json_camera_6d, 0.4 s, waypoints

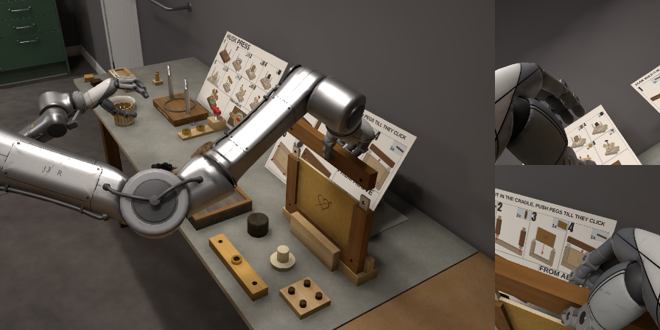R 187 -28 1004, -24 56 79, 85 -27 46, 15, tips 16 34 134, 26 65 135, 7 65 135, -11 65 131. L -322 -179 1368, 78 29 55, -50 82 27, 54, tips 13 -16 134, 25 -86 135, 6 -86 135, -11 -87 131. Base. Camera 791, 0 -85 -53
{"right": {"position": [0.187, -0.028, 1.004], "rotation": [-0.473, -0.782, 0.407, 0.846, -0.275, 0.456], "gripper": 0.015, "thumb": [0.016, 0.034, 0.134], "index": [0.026, 0.065, 0.135], "middle": [0.007, 0.065, 0.135], "ring": [-0.011, 0.065, 0.131]}, "left": {"position": [-0.322, -0.179, 1.368], "rotation": [0.373, 0.492, -0.787, -0.504, 0.819, 0.273], "gripper": 0.054, "thumb": [0.013, -0.016, 0.134], "index": [0.025, -0.086, 0.135], "middle": [0.006, -0.086, 0.135], "ring": [-0.011, -0.087, 0.131]}, "base": [0.000, 0.000, 0.000]}

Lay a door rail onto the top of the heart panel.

{"right": {"position": [0.195, -0.009, 1.011], "rotation": [-0.474, -0.775, 0.419, 0.849, -0.276, 0.451], "gripper": 0.001, "thumb": [0.018, 0.071, 0.117], "index": [0.022, 0.042, 0.125], "middle": [0.006, 0.053, 0.129], "ring": [-0.011, 0.060, 0.129]}, "left": {"position": [-0.321, -0.179, 1.368], "rotation": [0.370, 0.496, -0.786, -0.505, 0.817, 0.278], "gripper": 0.054, "thumb": [0.013, -0.016, 0.134], "index": [0.025, -0.086, 0.135], "middle": [0.007, -0.085, 0.135], "ring": [-0.011, -0.087, 0.131]}, "base": [0.000, 0.000, -0.001]}
